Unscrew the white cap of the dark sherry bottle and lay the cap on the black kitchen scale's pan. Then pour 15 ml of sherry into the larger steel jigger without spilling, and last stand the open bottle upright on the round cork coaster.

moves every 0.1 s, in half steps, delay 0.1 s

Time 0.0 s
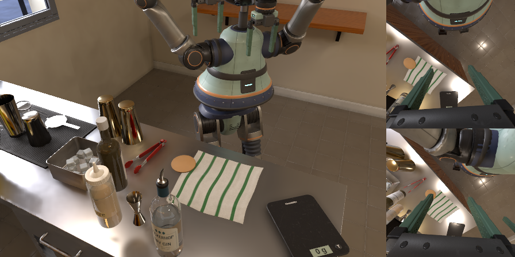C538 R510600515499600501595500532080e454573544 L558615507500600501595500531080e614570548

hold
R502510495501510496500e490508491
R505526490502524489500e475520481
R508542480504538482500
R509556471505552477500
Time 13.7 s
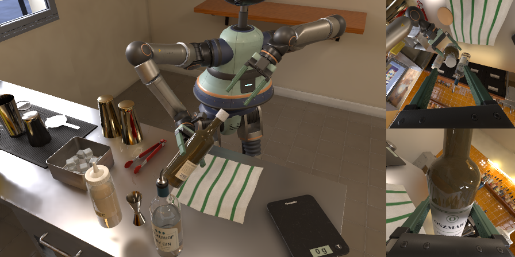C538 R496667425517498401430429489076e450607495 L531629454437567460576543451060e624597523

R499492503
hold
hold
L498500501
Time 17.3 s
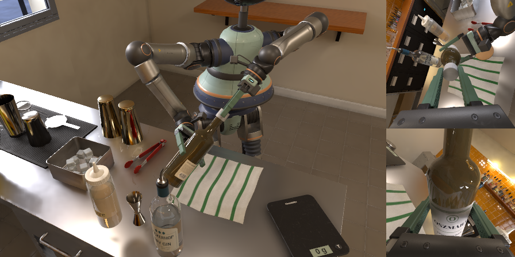C538 R496667425516498401431429490076e450607495 L520641447437567460478534591032e607593522

L501500504569430542500
L501500504570430544500e477480514
L501500504570428544500
L499500504567430543500
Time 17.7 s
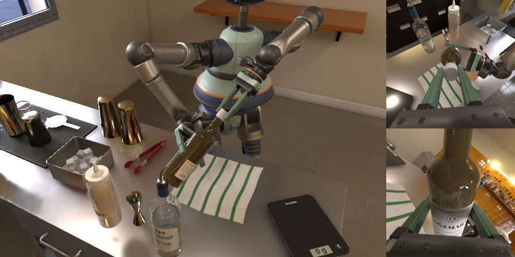C538 R496667425516498401431429490076e450607495 L520641447437567460435483574032e602589526

L499500504568430544500e489494506
L499500504571430546500e496500501
L499498504571428546500e499502498
L499498504569428546500e503502497
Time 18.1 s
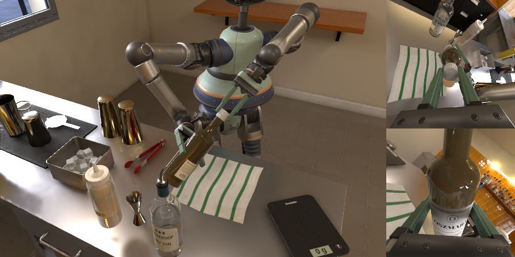C538 R496667425517498401431429490076e450607495 L520641447438567460424436511032e600587527

L499498504569428546500e504502499
L501498502569430546500e501502497
L499498503569430546500e503502497
L499498503569428546500e505502496
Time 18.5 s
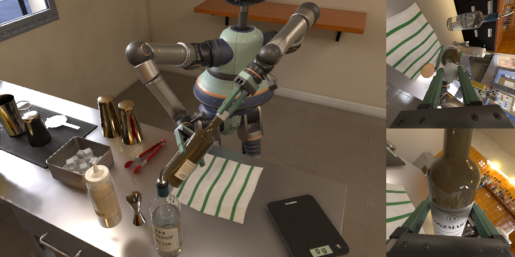C538 R496667425517498401431429490076e450607495 L520641447438567461460429442032e600587527

L499498503569428546500e504502499
L501498502567428547500e502502499
L501498502566428545500e502500499
L501496502565430543500e504502499
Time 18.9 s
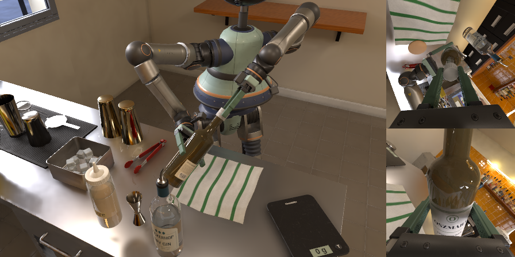C538 R496667425517498401430429490076e450607495 L520641447437567461522467408032e600587527

L500496500553442537500
L500498500539458527515
L500498500520478514500
hold
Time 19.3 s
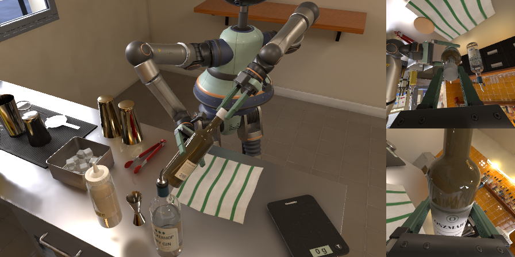C538 R496667425516498401430429490076e450607495 L520641447437567461554502416043e599587528

hold
hold
hold
L501498502487514492500
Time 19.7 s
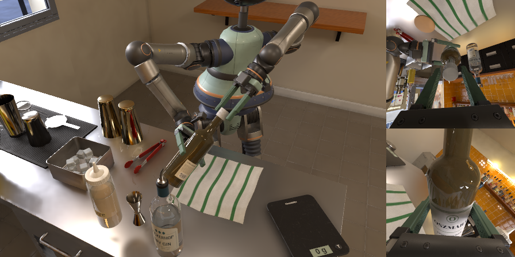C538 R496667425516498401430429490076e450607495 L520641447437567461554502416047e599587528

L501498502471530483500
L501498502454548471500
L501500502441562463500
L501500502435568459500
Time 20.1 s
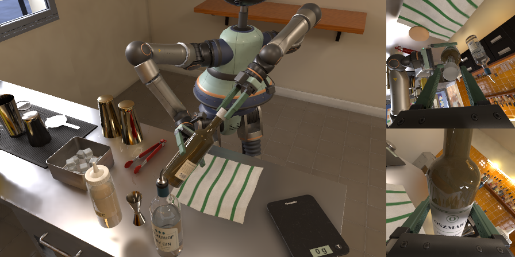C538 R496667425516498401430429490076e450607495 L520641447437567461513459410047e602589526

L501498502435568459500
L501498502435568459500
L501498502435568459500
L501498502435568459500
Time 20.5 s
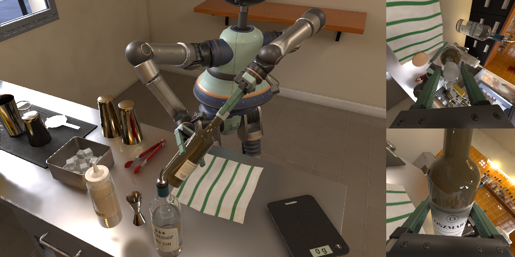C538 R496667425516498401430429490076e450607495 L520641447437567461462429440047e606592523

L501500502435568459500
L501500502435568459500
L501498502433570457500
L501498502433570457500
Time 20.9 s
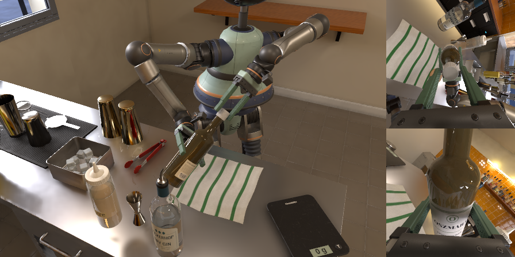C538 R496667425516498401430429490076e450607495 L520641447437567461425434506047e609597520

L501500502435570459500
L501500502435568459500
L503500501435568459500
L501500502435568459500
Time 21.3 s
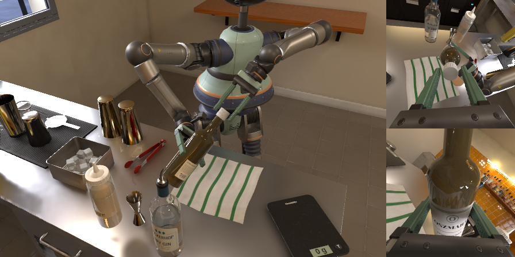C538 R496667425516498401430429490076e450607495 L520641447437567461435483574047e611601518

L501498502438566460500
L501498502449556467500
L501498502463540477500
L501500502479522488500
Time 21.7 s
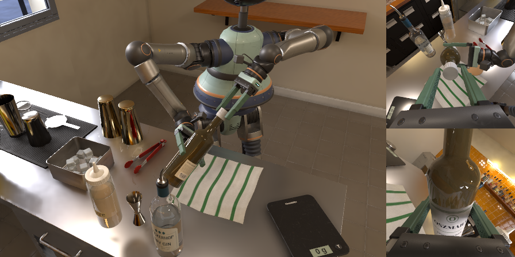C538 R496667425516498401430429490076e450607495 L520641447437567461465521591047e613605516

hold
hold
L499498503500500500460
L501498502500500500460
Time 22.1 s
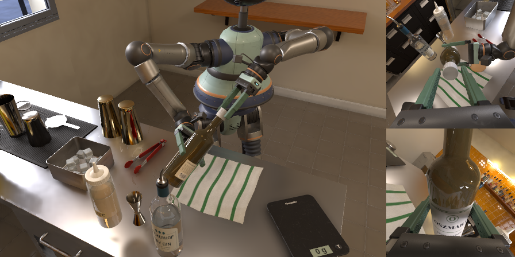C538 R496667425516498401430429490076e450607495 L520641447437567461469524592043e613605516

L501498502500500500460
L501498502500498500466
L501498502503496501500
L501498502514486510500
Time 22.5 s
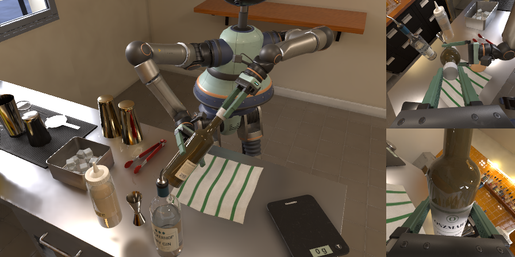C538 R496667425517498401430429490076e450607495 L520641447437567461467522592032e612605516

L501500502530470519500
L503498501546450529500
L501498504559436537500e493474511
L501498504567430541500
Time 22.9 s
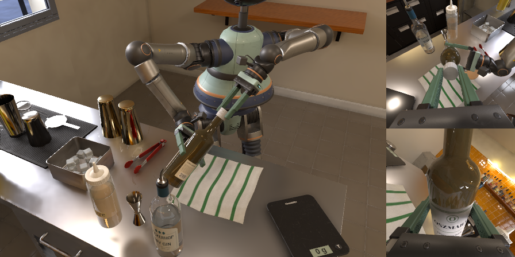C538 R496667425516498401430429490076e450607495 L520641447437567461437486577032e612602518

L501498504567430543500
L503498503568428544500
L503498503567430543500
L501498504569430542500
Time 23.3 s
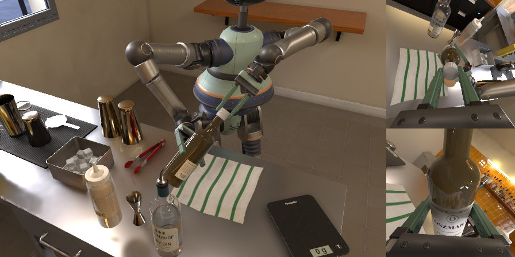C538 R496667425516498401430429490076e450607495 L520641447437566460424438518032e610597520

L501498504570428544500
L501498504567430543500
L502498506569430542500
L502498506569430542500
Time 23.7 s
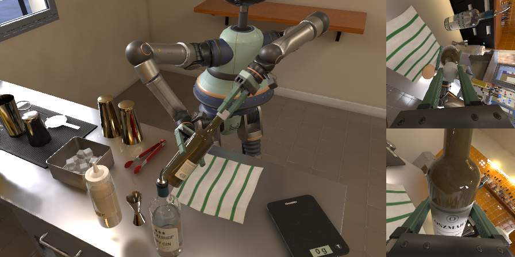C538 R496667425516498401430429490076e450607495 L520640447437567460456427448032e607593523

L501498504567432543500
L501498504554446534500
L503498501538460525500
L503496503519478513500
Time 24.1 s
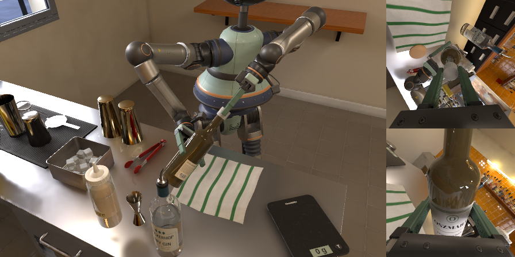C538 R496667425516498401430429490076e450607495 L521640448437567461505453412032e605590525

L506494504
hold
L503496503
hold
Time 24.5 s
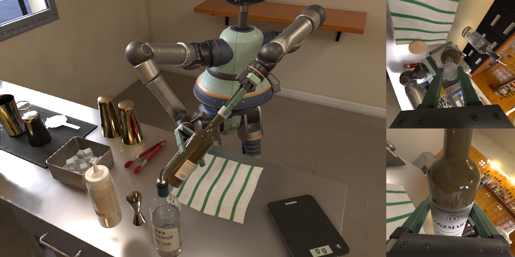C538 R496667425517498401430429490076e450607495 L521639448437567461506453412032e605589525

L501498502500500500500
L501498504
L508492506
L517482511
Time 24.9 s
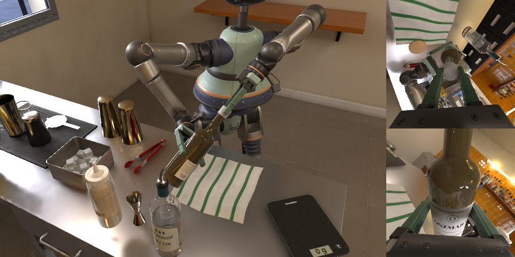C538 R496667425517498401430429490076e450607495 L522639448437567461506454412032e606588526

L525472517
L531468521
L527474518499502498500
R498494501 L525482512497504497500
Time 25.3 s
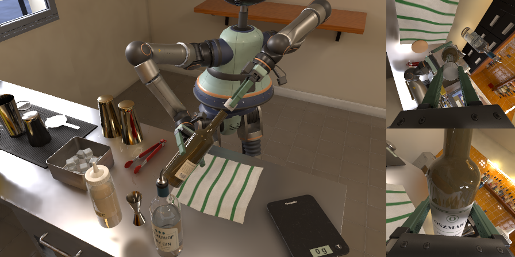C538 R496667425516498401430429490076e450607495 L528633452437567461505453412032e611584530

R487492500501506497500 L524500502489510493500
R475488502504514492500 L526516491482518489500
R463484502506524487500 L531536479475526481500
R452484502509530484500 L536548471468532475500
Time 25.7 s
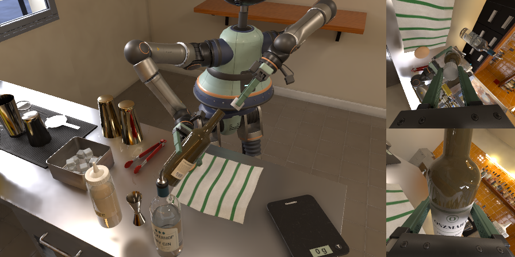C538 R491666425506501400425434495076e448607498 L533636450438567460490443419032e616587528

R448486503509530484500 L543556464462538471500
R451488504507530485500 L549558464462540469500
R449492507510532486500 L557558464464540464500
R450496509511532488500 L560554465468540462500
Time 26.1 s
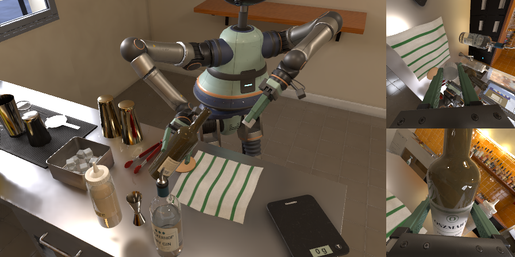C538 R479664426482510402418443509076e444606502 L544649442442571460454430445032e622597522

R448498509511532488500e493494511 L559554463469538460500
R448500509511532488500e496494508 L559556461472534461500
R447500512509532490500 L559556461476530460500
R446500514513532494500 L558554459478528459500
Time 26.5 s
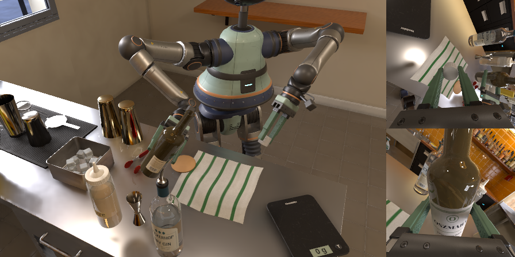C538 R467665428460521411418449525076e442605504 L557662433453578459423441476032e622605518

R446498514513532495500 L555554458480526460500
R444496515514534497500 L559556457482524460500
R443498518516534499500 L562554458486522460500
R441496518517532501500 L565552461489518462500
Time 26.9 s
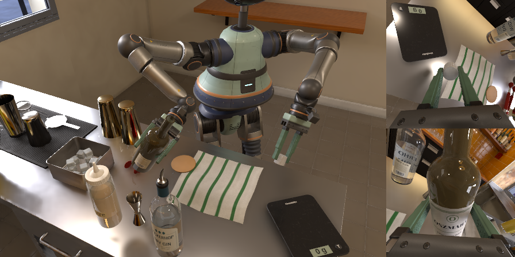C538 R454666431439532427425447540076e442604505 L569674423469584456406465499032e618613514

R443494519516530503500 L566550465489514462500
R446496521518532502500 L569548466490510463500
R452498521518532504500 L557544470492506471500
R454500520521530506500 L544542474494502477500
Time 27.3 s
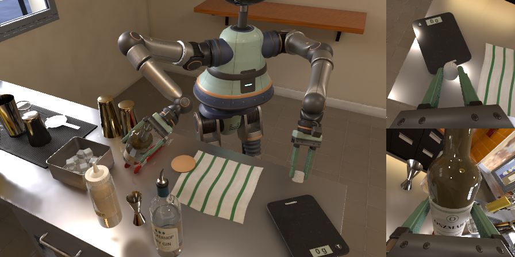C538 R442666436424539449437440549076e443603505 L583685416487587452401490508032e613621511

R458500521522528507500 L531540479496502482500
R467502520522526507500 L520536485499502490500e481548494
R474502517517522507500 L513532489500500494500e482546498
R483500512515516506500 L509528490
